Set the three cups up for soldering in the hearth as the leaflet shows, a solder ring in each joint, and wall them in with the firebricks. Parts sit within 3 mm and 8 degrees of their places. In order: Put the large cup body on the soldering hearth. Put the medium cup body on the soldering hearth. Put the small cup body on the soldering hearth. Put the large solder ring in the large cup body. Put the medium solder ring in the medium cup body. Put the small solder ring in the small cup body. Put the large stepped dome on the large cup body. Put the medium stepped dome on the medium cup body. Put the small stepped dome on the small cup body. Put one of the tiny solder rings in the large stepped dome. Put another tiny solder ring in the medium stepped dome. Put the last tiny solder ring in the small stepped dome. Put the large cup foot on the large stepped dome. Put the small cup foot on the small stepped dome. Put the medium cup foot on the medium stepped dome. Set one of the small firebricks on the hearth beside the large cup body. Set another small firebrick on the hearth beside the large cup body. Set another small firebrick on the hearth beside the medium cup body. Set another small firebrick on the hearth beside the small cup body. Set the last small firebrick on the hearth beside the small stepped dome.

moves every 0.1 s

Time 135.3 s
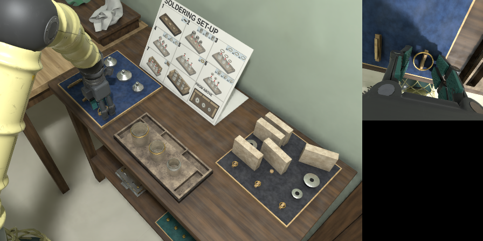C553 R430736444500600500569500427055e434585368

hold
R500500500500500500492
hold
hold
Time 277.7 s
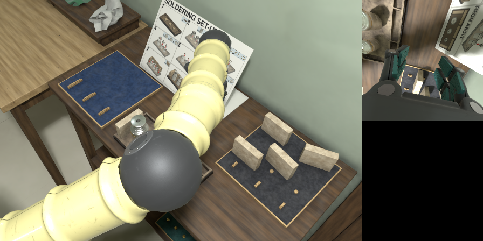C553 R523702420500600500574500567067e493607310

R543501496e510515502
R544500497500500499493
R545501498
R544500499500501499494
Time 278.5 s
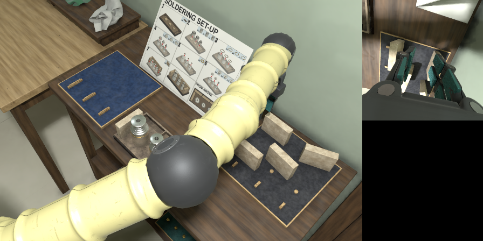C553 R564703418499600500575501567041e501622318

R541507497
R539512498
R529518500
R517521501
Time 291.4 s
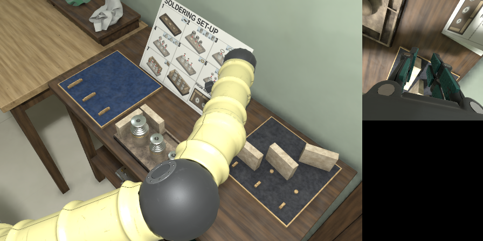C553 R537709411499600500559500581031e499616303

R541499491500493499500e509515498
R541499490500493499500
R541501489500494499500
R541501489500495499500
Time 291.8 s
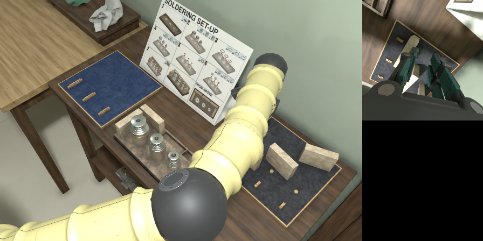C553 R558709406499600500549500587031e503622303

R540500488500495499500
R540500487500495500500e507516504
R541500487500496500500
R542500488500496499505
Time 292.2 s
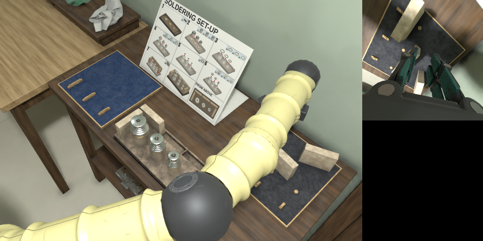C553 R577709400499600500543500590031e506629305

R542499489
R542498490500498499500
R540500490500498499500
R538503490
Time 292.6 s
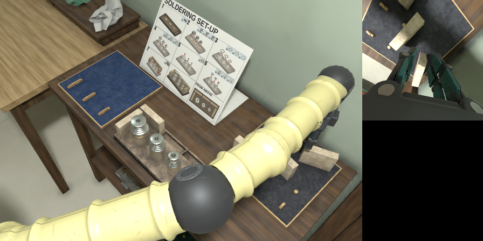C553 R596709395499600500539500592036e508637314

R531506492
R524509494
R516510496
R510509498
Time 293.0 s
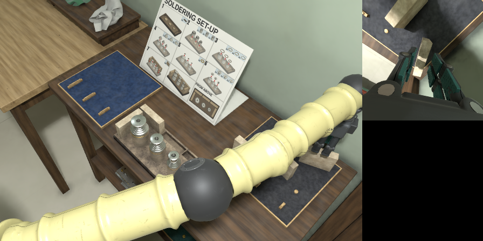C553 R607713392499600500539500592036e509646322

R505506499
R502504499
R500502499
hold
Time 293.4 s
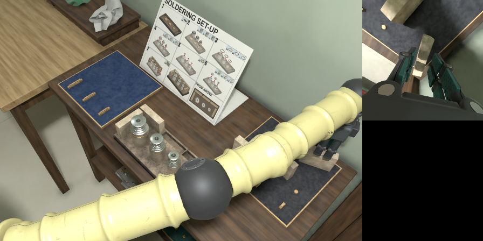C553 R609716391500600500539500592036e510649323

hold
hold
R499501501
R499504501
R499507500e502506497
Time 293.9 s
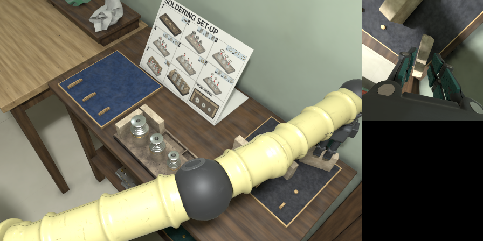C553 R609717391500600500539500592036e510649323

R499509499
R499510499
R499510500
R498509500
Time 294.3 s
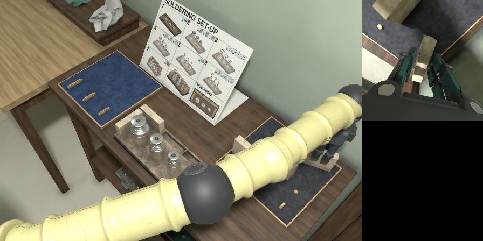C553 R609721391500600500539500592036e511651322

R499508500
R499506500
R499504501
hold
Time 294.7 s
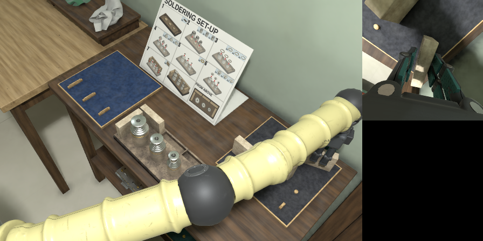C553 R609725391500600500539500592036e511652322

hold
hold
R499499500500500500495
hold
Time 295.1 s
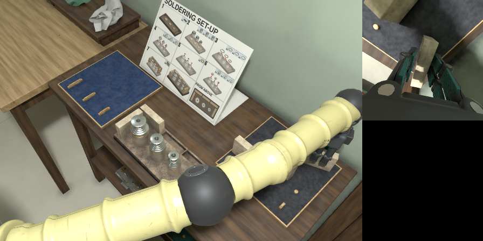C553 R609725391500600500539500592034e511652322

hold
hold
R499499500500500500495
hold
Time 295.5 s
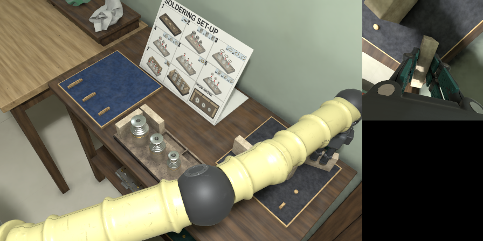C553 R609725391500600500539500592026e511652322

hold
hold
R499499500500500500487
hold
hold
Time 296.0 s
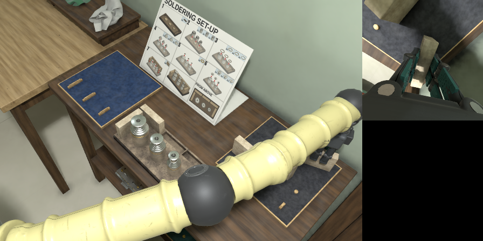C553 R608725391500600500539500592023e511652322

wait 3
R499497500
R499494501
R499490501
R499487501
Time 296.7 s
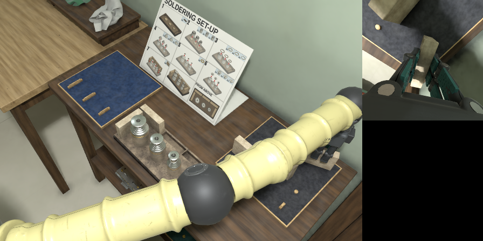C553 R608722391499600500539500592023e511652322

R500482500
R500479501
R499477501
R498474500
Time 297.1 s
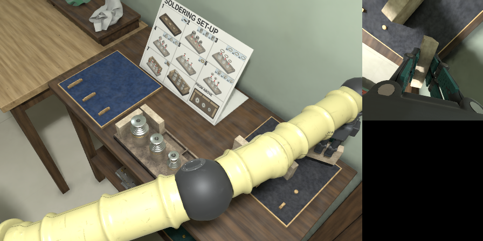C553 R609714391499600500539500592023e510649323

R493470500
R485469502
R472474504500501500500
R462482505500502500500e496470466
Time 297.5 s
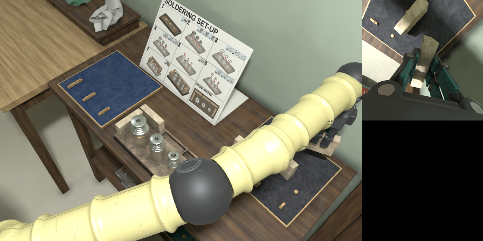C553 R600702392500600500540500592023e508638317

R457490505500503500500
R457496507500505501500
R455498509500506501500
R454498511500506501500e494484481
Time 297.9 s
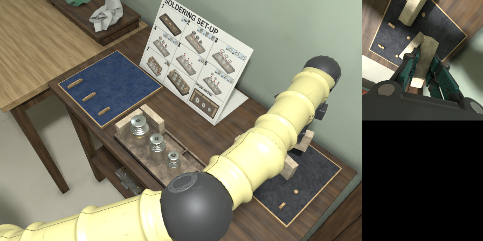C553 R581701396501600500547500588023e505627304

R454497509500506501500
R455498507500507501500
R454500507500507501500
R454502509500507501500e494488490
